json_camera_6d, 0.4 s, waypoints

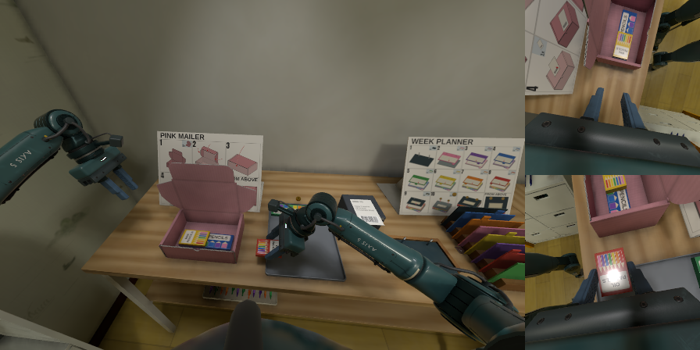R 23 209 538, -54 63 55, 7 -62 78, 51. L -392 46 533, 35 76 55, -9 61 -79, 32. Base. Head -4 38. Camera 570, 0 -79 -61
{"right": {"position": [0.023, 0.209, 0.538], "rotation": [-0.837, -0.465, -0.289, 0.074, -0.619, 0.782], "gripper": 0.051}, "left": {"position": [-0.392, 0.046, 0.533], "rotation": [0.934, -0.223, -0.281, -0.090, 0.612, -0.785], "gripper": 0.032}, "base": [0.000, 0.000, 0.000], "head": [-0.073, 0.659]}

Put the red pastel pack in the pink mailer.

{"right": {"position": [-0.127, 0.150, 0.558], "rotation": [-0.832, -0.478, -0.281, 0.089, -0.615, 0.783], "gripper": 0.044}, "left": {"position": [-0.392, 0.046, 0.533], "rotation": [0.933, -0.223, -0.281, -0.090, 0.612, -0.785], "gripper": 0.032}, "base": [0.000, 0.000, 0.000], "head": [-0.073, 0.659]}
